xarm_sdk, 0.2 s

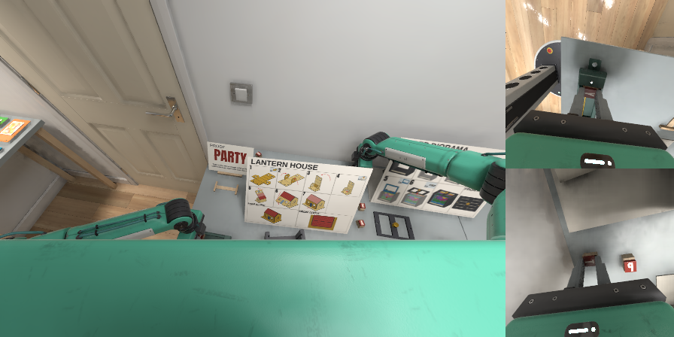R 617 -486 35, 13 -10 -99, -97 21 -15, 21. L 296 202 46, -8 -9 -99, 98 -19 -7, 21. Base. Head 0 58. Camera 124 -1 813, 53 0 -85, 0 -100 0
right.set_servo_cartesian([617.5, -486.5, 35.4, -171.5, -4.0, -102.6])
right.set_gripper_position(162)
left.set_servo_cartesian([296.3, 201.5, 45.9, -176.2, 5.9, 79.6])
left.set_gripper_position(161)
base.move(0.0, 0.0, 0.0)
head.move(0.1, 58.0)

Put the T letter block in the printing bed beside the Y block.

right.set_servo_cartesian([616.1, -483.5, 54.0, -171.6, -4.0, -102.4])
right.set_gripper_position(95)
left.set_servo_cartesian([296.4, 202.1, 46.3, -176.2, 5.9, 79.6])
left.set_gripper_position(277)
base.move(0.1, -0.1, 0.0)
